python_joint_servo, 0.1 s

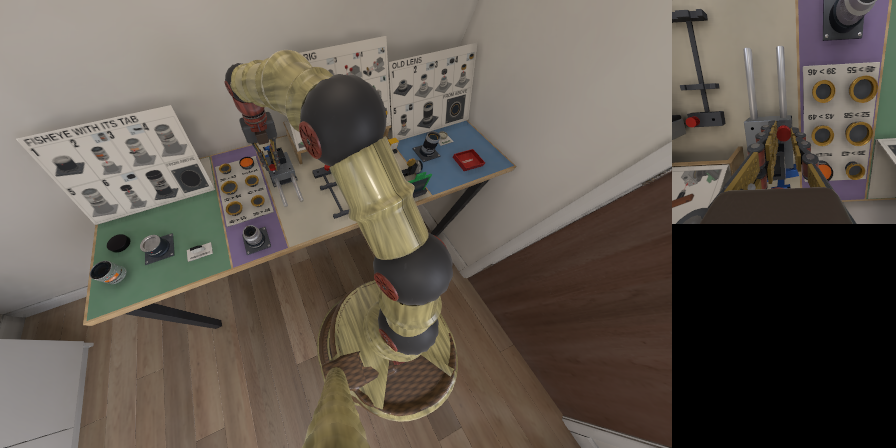R joints -17 19 22 72 0 67 -165, 656 197 119, 0 0 -100, -4 100 0, 21. Torso joints 40. Base. Camera 40 172 713, 46 -16 -87, -33 -94 0
arm.servo_j([-0.303, 0.334, 0.384, 1.251, 0.003, 1.162, -2.881])
arm.gripper.move(0.021)
torso.move(0.040)
base.move(0.000, 0.000, 0.000)

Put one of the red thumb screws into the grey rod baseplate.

arm.servo_j([-0.303, 0.336, 0.389, 1.254, 0.003, 1.153, -2.880])
arm.gripper.move(0.000)
